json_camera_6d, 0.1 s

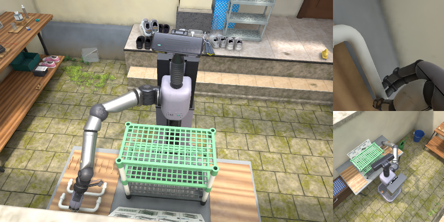R -445 477 1112, -40 64 66, -8 69 -72, 11, tips 12 27 105, 19 52 105, 5 51 105, -8 35 48. Base. Camera 1196, 2 -67 -74
{"arm": {"position": [-0.445, 0.477, 1.112], "rotation": [0.915, 0.340, 0.219, -0.084, 0.689, -0.720], "gripper": 0.011, "thumb": [0.012, 0.027, 0.105], "index": [0.019, 0.052, 0.105], "middle": [0.005, 0.051, 0.105], "ring": [-0.008, 0.035, 0.048]}, "base": [0.000, 0.000, 0.000]}

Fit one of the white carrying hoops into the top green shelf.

{"arm": {"position": [-0.439, 0.443, 1.078], "rotation": [0.952, 0.231, 0.201, 0.020, 0.608, -0.794], "gripper": 0.000, "thumb": [0.012, 0.038, 0.102], "index": [0.019, 0.047, 0.103], "middle": [0.004, 0.045, 0.102], "ring": [-0.008, 0.036, 0.047]}, "base": [0.000, 0.000, 0.000]}
